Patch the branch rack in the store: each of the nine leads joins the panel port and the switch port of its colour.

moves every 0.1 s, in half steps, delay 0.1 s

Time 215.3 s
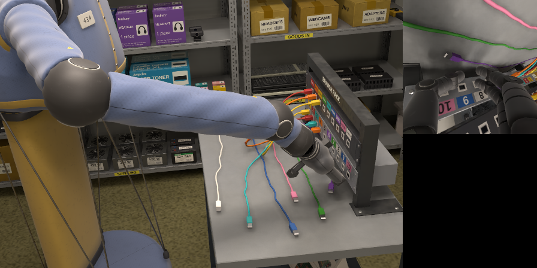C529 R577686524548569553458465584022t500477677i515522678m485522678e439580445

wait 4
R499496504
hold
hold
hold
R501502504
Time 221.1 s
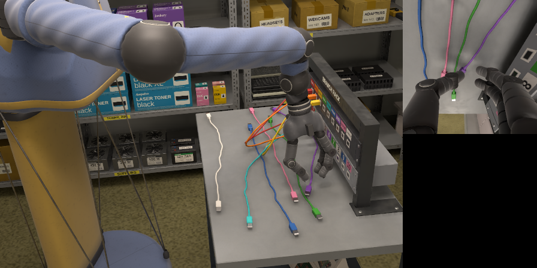C529 R564686523515598484597488521023t500477677i515522678m485522678e472572469

R500500500517556512500
R500498500516548510500
R499500502510534508500
R499498502507520504500
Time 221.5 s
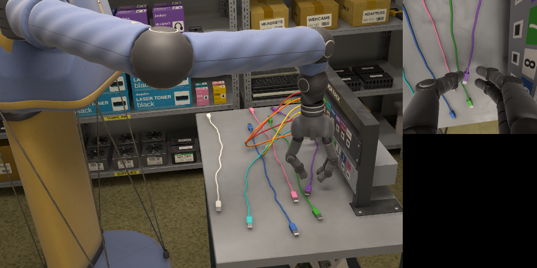C529 R564687522501600494598498480023t500477677i515522678m485522678e475577471

R499498502504510501500
hold
hold
hold
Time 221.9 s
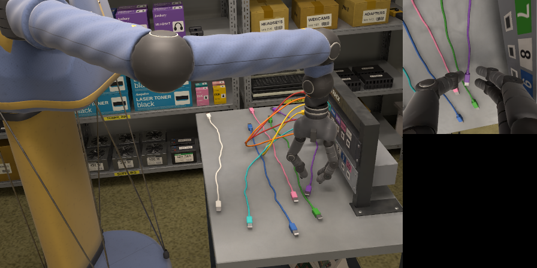C529 R564687522499600497595500470023t500477677i515522678m485522678e475578471

hold
R500502506e508498507
R501508511498502499500e513496511
R502518511498506499500e514488515
R501524509500508500500e515488513
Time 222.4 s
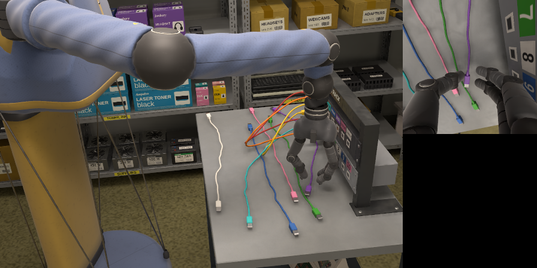C529 R564689523499600496595500469023t500477677i515522678m485522678e476577472

R501520504500506500500e513482513
R497522503500504500500
R501506503e507490504
R495504503e505486504
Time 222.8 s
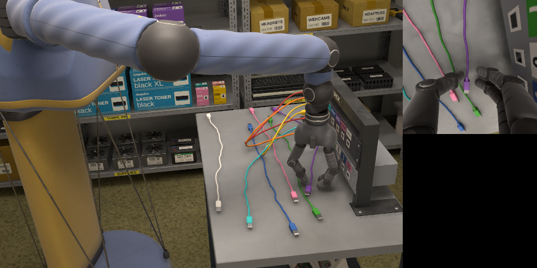C529 R565694524498600497594500465023t500477677i515522678m485522678e478574474

R490496505
R481498506e497488497
R484500499e494490492
R491496489e492494491
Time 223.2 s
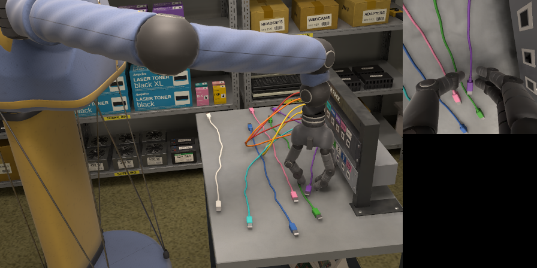C529 R563695524498600497594500465021t500478677i515522678m485522678e477571474

R495496484t500499500
R496496486
R499496491
R499498496
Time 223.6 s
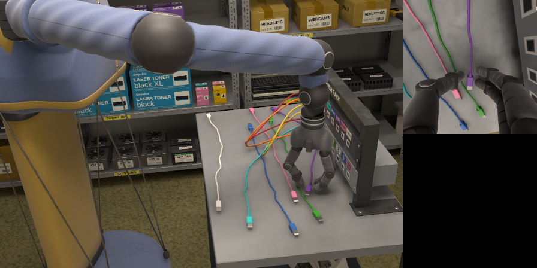C529 R562694521499600497594500465023t500477677i515522678m485522678e476569472

R498498499
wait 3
R497500501
R498502499500498500500
hold
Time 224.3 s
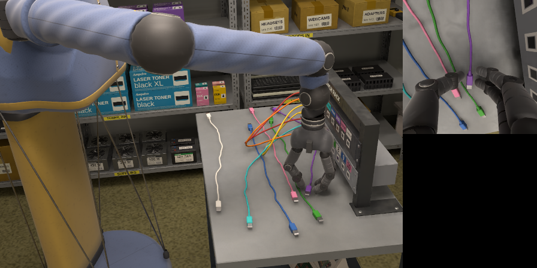C529 R562695520498600497594500465022t500477677i515522678m485522678e475570472

hold
R497504501t500504500i500497500m500496500
R497506501t500505500i500496500
Rt500505500m500495500
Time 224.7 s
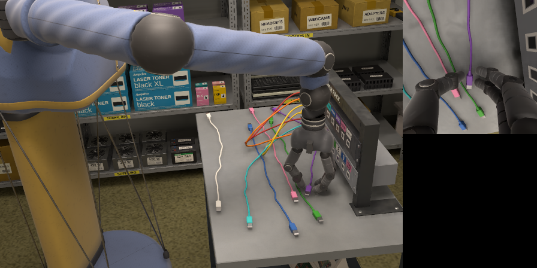C529 R562695520498600497594501466020t500478677i515521678m485520678e475570472

Rt500505500i500496500m500495500
Rt500505500i500496500m500495500
Rt500506500i500496501m500495500
Ri500496500
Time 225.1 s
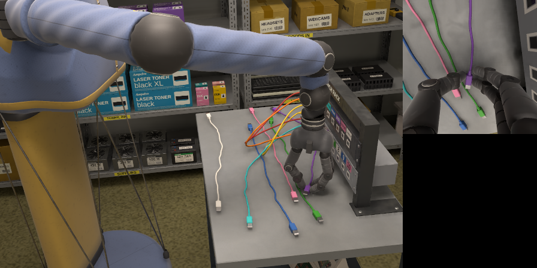C529 R561695520498600497594501466012t500481677i515516678m485515678e475570472

Rt500504498i500500499m500498499
Rt500508496i500497498m500495497
Rt500514494i500492497m500490496
Rt500514495m500489496
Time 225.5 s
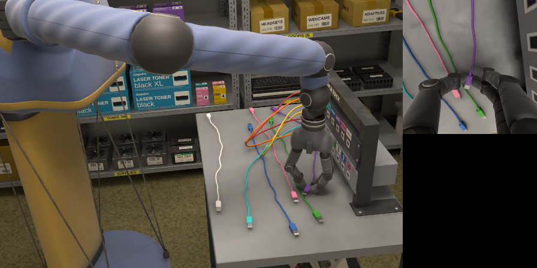C529 R561695520498600497594501466008t500483676i515514677m485514678e476570472

Ri500492498
hold
hold
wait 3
R497498501
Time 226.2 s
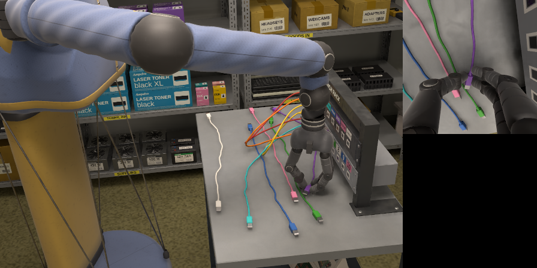C529 R562695520498600497594501466006t500484676i515512677m485514678e475570472

R497492501
R497476501
R494460504498498499500e499460502
R491442508499490497500e499438504
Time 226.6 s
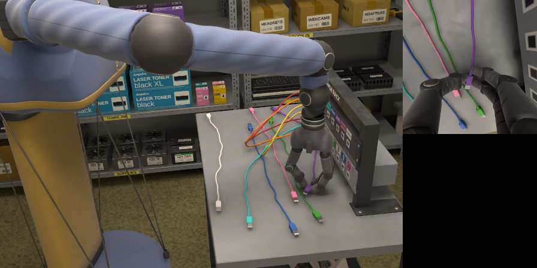C529 R561693520498600497594501466006t500485676i515513678m485515678e475569471

R489432509499482497500e494440500
R482432511501466498500e487454494
R477434511501452498500e482458490
R477434511501442498500e475454485
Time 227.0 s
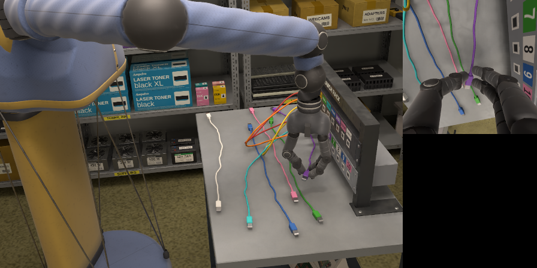C529 R559681521500600496598499479006t500485676i515513678m485515678e473557470

R474432514501438498500e477456488
R471434518501438498500e472458484
R470436521501440498500e473458487
R472440526501440498500e476462490
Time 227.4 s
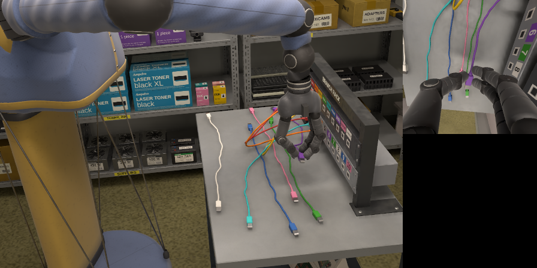C529 R554668524504600498597497522006t500485676i515513678m485515678e466546467

R475440532503438499500e481466494
R480444540503438499500e486468497
R484450547503440499500e494470504
R494460557503440499500e506476515
